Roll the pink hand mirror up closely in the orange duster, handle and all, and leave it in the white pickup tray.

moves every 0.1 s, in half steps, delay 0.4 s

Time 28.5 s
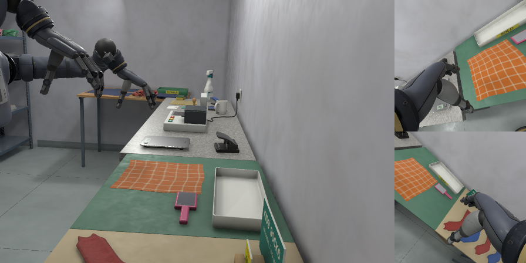C514 R431528446500600500599500515096t515488623i521606624m504606625r487607622l472604602e362530399 L448555557500600500401500485096t515512623i521394624m504394625r487393622l472396602e392526625

hold
Lm500502500
Li498500500m500519499r500511501l500502501
Li496500500m500544485r500542494l502524507
Li495500500m502556462r502564467l506554496
Li496500500m502543456r503553448l507562468
Lm502519467r502525453l504540454
Lm501505486
Lm500501493r500500492l501500485
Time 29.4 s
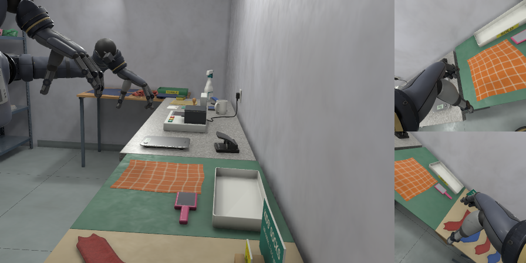C514 R431528446500600500599500515096t515488623i521606624m504606625r487607622l472604602e362530399 L448555557500600500401500485086t515512623i518395624m504426618r487420621l473409608e392526625

Lm500500495l501500497
Rm500498500 Lr500500498l501500498
Ri498500500m500481499r500489501l500498501
Ri496500500m500456485r500458494l502476507 Ll500500498
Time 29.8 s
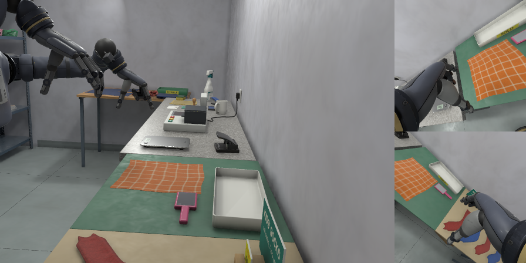C514 R431528446500600500599500515096t515488623i521606624m504606625r487607622l472604602e362530399 L448554557500600500401500485071t515512623i515395624m506456579r490460569l478461564e392526625

Ri495500500m502444462r502436467l506446496 Ll500500498
Rm502457456r503447447l507438468
Ri498500500m502481467r502475452l504460454
Rm501495486
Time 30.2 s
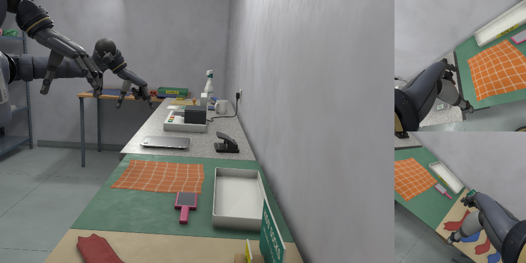C514 R431528446500600500599500515096t515488623i520606624m504595625r487601622l472603603e362530399 L448554557500600500401500485072t515512623i515395624m506456574r490460566l479461562e392526625

Rm500498493l501500485
Rm500500495r500500498l501500497
Rl501500498 B505500497
B516500488
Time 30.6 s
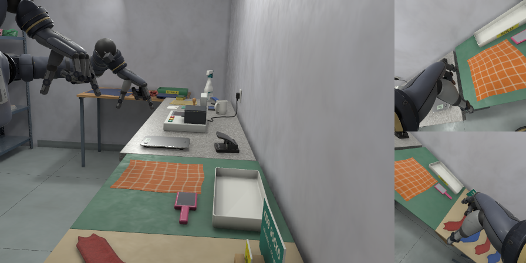C514 R431528446500600500599500515071t515488623i516604624m506544580r490540570l478538570e362530399 L448554557500600500401500485072t515512623i515395624m506456574r490460566l478461560e392526625

Rl500500498 B532499476
R509504498l500500498 B545499465
B554498460
L507504496 B556498459
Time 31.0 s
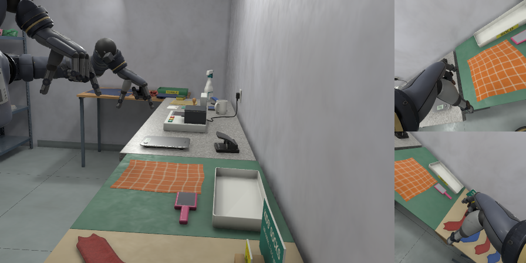C514 R431528445500600500599500514072t515488623i516605624m506544574r490540567l479539562e362530399 L449554556500600500401500486072t515512623i515395624m506456574r490460566l478461560e392526625

B553498461
B545499467
B532499476
B516500488
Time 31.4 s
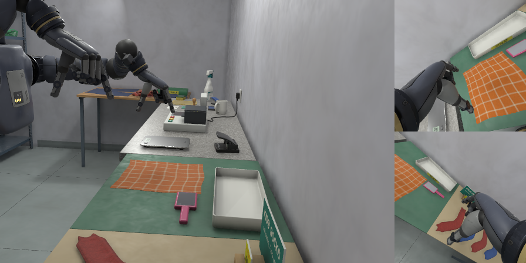C514 R442528435500600500600500504072t515488623i516605624m506544574r490540567l478539560e367530396 L472555543500600500400500496072t515512623i515395624m506456574r490460566l478461560e418526619

R493496502 L493496504
hold
R493496504
hold
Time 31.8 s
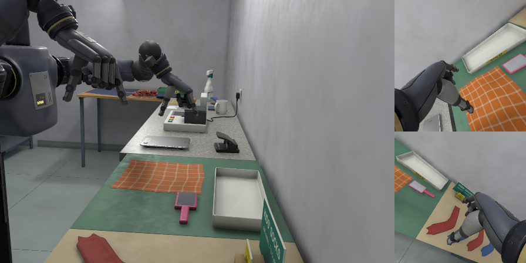C514 R451529425499600500600501495072t515488623i516605624m506544574r490540567l478539560e373530393 L490555530499600500400499505072t515512623i515395624m506456574r490460566l478461560e446526609

hold
hold
hold
hold
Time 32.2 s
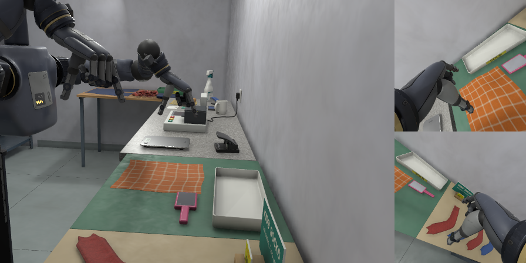C514 R450528425500600500600500495072t515488623i516605624m506544574r490540567l478539560e373530393 L488554531500600500400500505072t515512623i515395624m506456574r490460566l478461560e447526609

hold
hold
hold
L497502497498500501500
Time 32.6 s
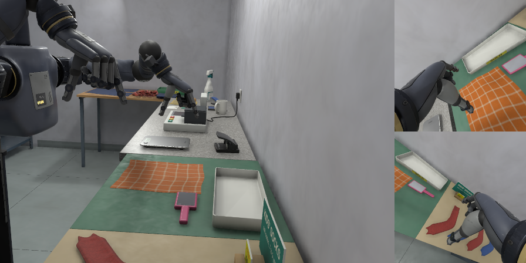C514 R450528425500600500600500495072t515488623i516605624m506544574r490540567l478539560e373530393 L489554531500600500400500505072t515512623i515395624m506456574r490460566l478461560e447526609

L493506494495500505500
L490512491491502510500e499502504
L487516486488502513500e498498506
L484518483485500517500e498500508
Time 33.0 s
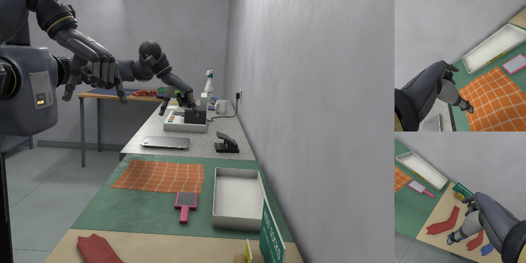C514 R451528425500600500600500495072t515488623i516605624m506544574r490540567l478539560e373530393 L489555531500600500400500505072t515512623i515395624m506456574r490460566l478461560e447526609

L479518478480500519500e498504508
L474520474477500523500e497508512
L468520472474498526500e497508510
Re502502501 L465518469470496531500e497506512
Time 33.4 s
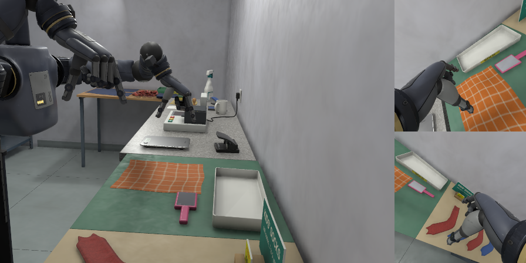C514 R450528425500600500600500495072t515488623i516605624m506544574r490540567l478539560e373530393 L487557528492599492400493506072t515512623i515395624m506456574r490460566l478461560e447527610

L462512464467494536500e499508512
L461506462464490540500e498508514
L459500461463488544500e496508515
L461492462459484549500e496508513
